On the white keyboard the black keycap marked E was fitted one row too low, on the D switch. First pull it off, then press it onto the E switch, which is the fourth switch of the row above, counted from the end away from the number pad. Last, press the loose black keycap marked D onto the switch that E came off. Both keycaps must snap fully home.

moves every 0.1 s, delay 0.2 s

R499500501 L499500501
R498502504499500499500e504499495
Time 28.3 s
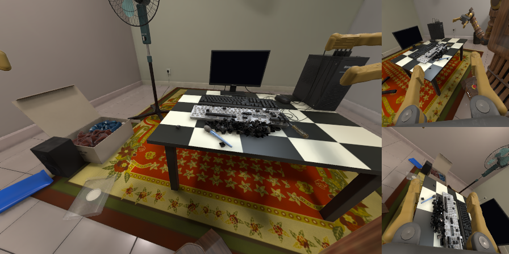C532 R566507318409515540531458585100e585553254 L427506296593512536537488408100e385455219

R495504508498500498491e510496490
R490510518497500496500e513495494
R483517530495501494491
R476523541493501492500
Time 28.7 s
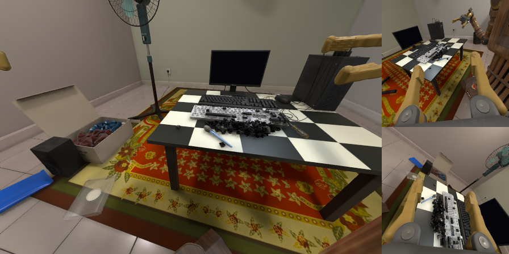C532 R565508319410516539530459586091e586553254 L427506296593512536537488408100e385455219

R472527549491501491491
R469530553490501490500
R468531555490501489491
R468532555490502488500
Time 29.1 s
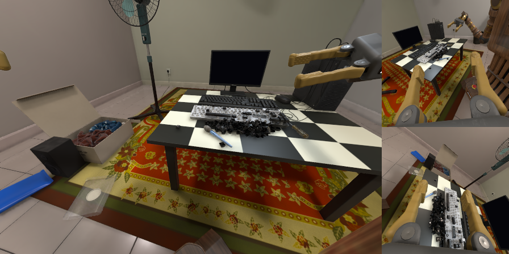C532 R557516333411527538527463589074e589551258 L427506296592512536537488408100e385455219

R468532555490502488491
R468532555490502488500
R469531555490502488491
R469531556490502488500e479489548
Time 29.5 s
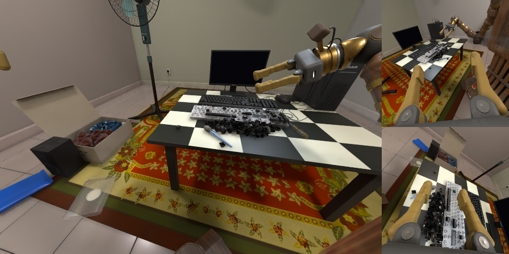C532 R546527351416543534523471593056e591548271 L427506296592512536537488408100e385455219

R470531556490502488491e447496552
R469531556490502489500e421497553
R467530555490502489491e413490551
R466531553489501489500e421480547
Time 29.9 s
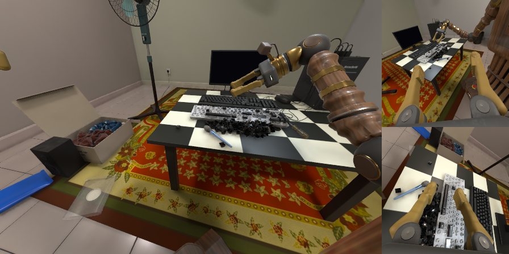C532 R536537370424557529521479595039e584544288 L427506296592512536537488408100e385455219

R467532549490501488497e435472542
R471532540491501489500e452473532
R476530530494501492500e468479521 L500500501
R481530521e481488511
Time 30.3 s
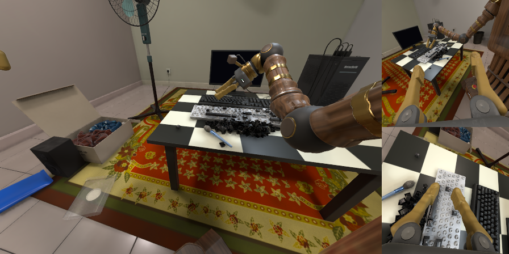C532 R525548387431569522520488597028e557539304 L427506296592512536537488408100e385454219

R484530515e489495504
R488528510500500499500e493499500
R491524506500500499500
R494517504
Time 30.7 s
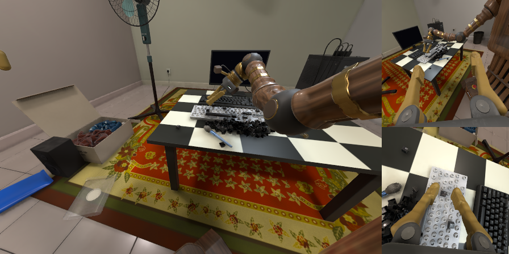C532 R519558394435574520520491598028e549532311 L427506296592512536537488408100e385454219

hold
hold
hold
hold
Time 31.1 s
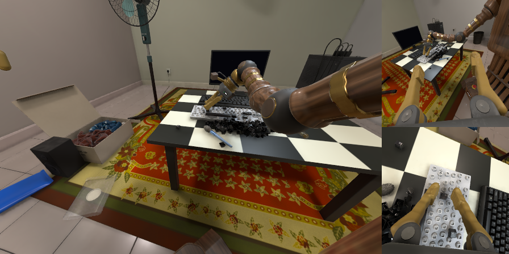C532 R517563395436574519520491598028e548532311 L427506296593512536537488408100e385455219

hold
hold
R500501502
hold
hold
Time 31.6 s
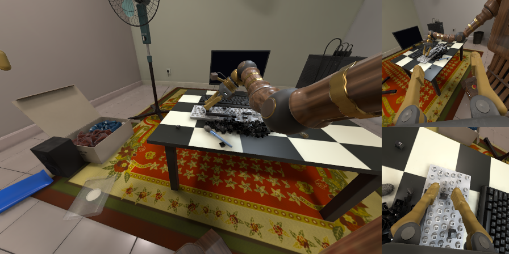C532 R517563395436574520520491598028e548532311 L427506296593512536537488408100e385455219

hold
R500504502
R501507503500500500497
R501510503
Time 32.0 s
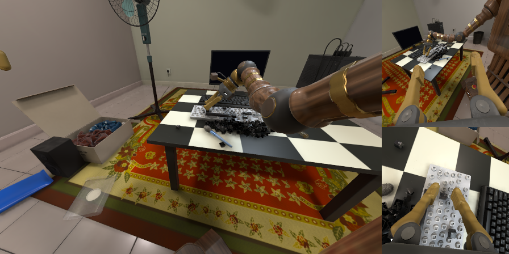C532 R517564395436574520520491598028e548532311 L427506296593512536537488408100e385455219

R500512502
R500511502
R500510501
R500507501
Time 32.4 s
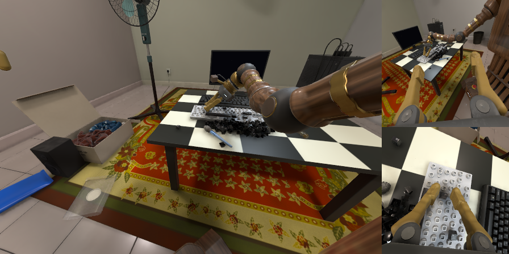C532 R517566395436574520520491598025e548532311 L427506296593512536537488408100e385455219

R500505501
R499504501
hold
hold
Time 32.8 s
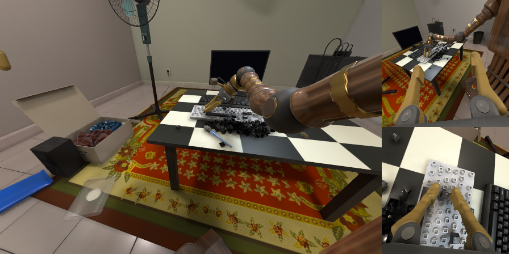C532 R517569395436574520520491598025e548532311 L427506296593512536537488408100e385455219

R499503501500500500495
hold
hold
hold
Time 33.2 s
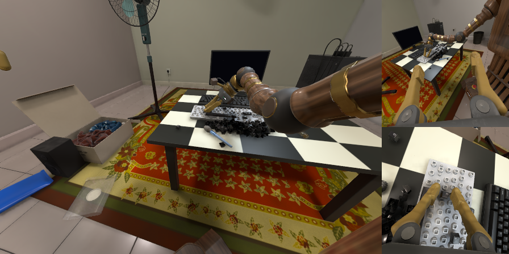C532 R517569395436574520520491598024e548532311 L427506296593512536537488408100e385455219

R500503502500500500492
hold
hold
hold
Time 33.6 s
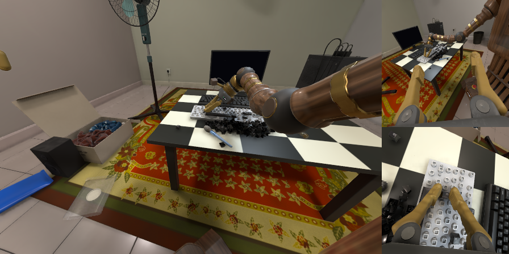C532 R517569395436574520520491598016e548532311 L427506296593512536537488408100e385455219

R500503501499500500492
R500502501499500500492
R500503501500500499492
hold
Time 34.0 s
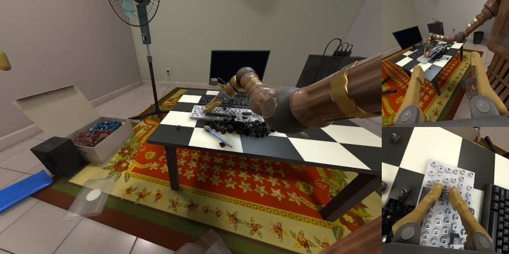C532 R517569396435574520520491598016e548532311 L427506296593512536537488408100e385455219

hold
R500502501499500500500
hold
hold
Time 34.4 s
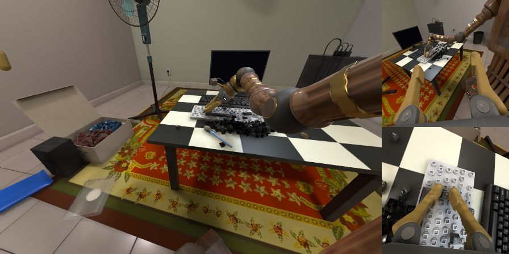C532 R517569396436574520520491598015e548532311 L427506296593512536537488408100e385455219

hold
R499503501501500500500
R499504501502500499500
R498505500
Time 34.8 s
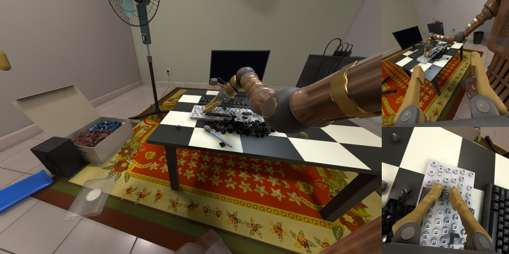C532 R517569395436574520520491598015e548532311 L427506296593512536537488408100e385455219

R498505500503500499500
R498505500511500498500e491517482
R498504500518500497500e486525473
R499504500516500497500
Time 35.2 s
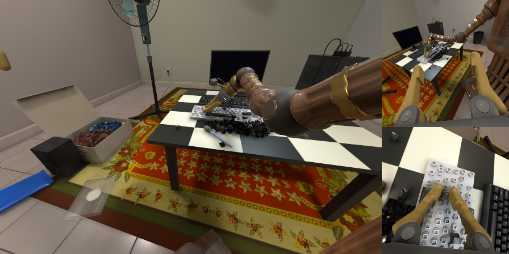C532 R517569395436574521520489597015e548533310 L427506296593512536537488408100e385455219

R499505500509500498500
hold
hold
hold
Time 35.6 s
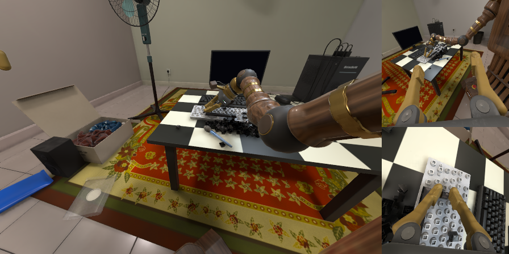C532 R517568395438571533519473594015e545538304 L427506296593512536537488408100e385455220

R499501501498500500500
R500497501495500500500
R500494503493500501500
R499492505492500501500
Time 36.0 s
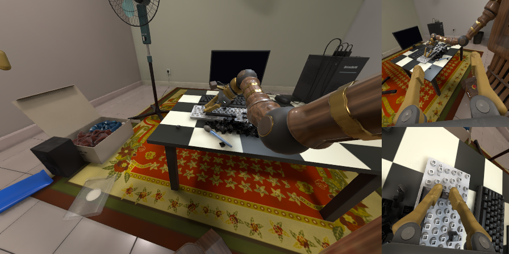C532 R517568395438571534519472594015e544539304 L427506296593512536537488408100e385455219

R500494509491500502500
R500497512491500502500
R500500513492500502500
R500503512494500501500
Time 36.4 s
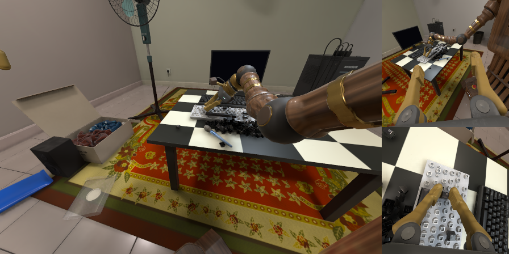C532 R517566396437573527520481596015e545534308 L427506296593512536537488408100e385454219

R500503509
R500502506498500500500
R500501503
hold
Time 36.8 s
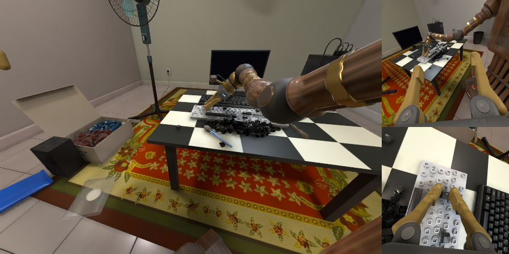C532 R517566400436574521520489597017e547527314 L427506296592512536537488408100e385454219

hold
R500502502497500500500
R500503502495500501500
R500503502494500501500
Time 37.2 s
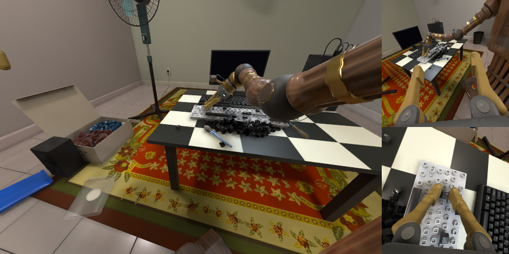C532 R517566400436574521520490597017e547526315 L427506296593512536537488408100e385454219

R500503501495500501500
R500503501496500501500
hold
hold
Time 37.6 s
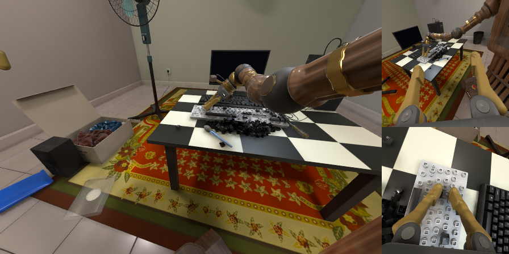C532 R517567400435574517520495598015e548523318 L427506296593512536537488408100e385454219

hold
hold
hold
hold
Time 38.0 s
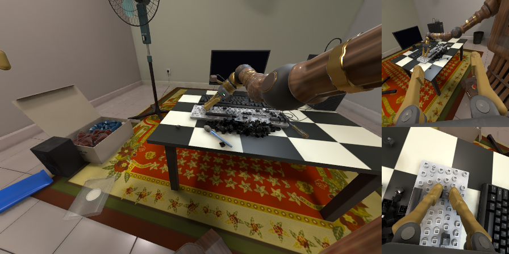C532 R517568400435574515520497598015e548522318 L427506296593512536537488408100e385454219

R499501503
hold
hold
hold
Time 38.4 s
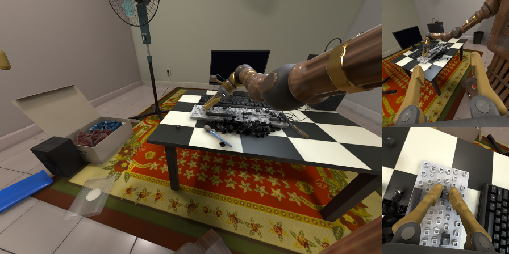C532 R517568400435574515520497598015e548522318 L427506296593512536537488408100e385454219

R500502502
R500503501
R500504501
hold
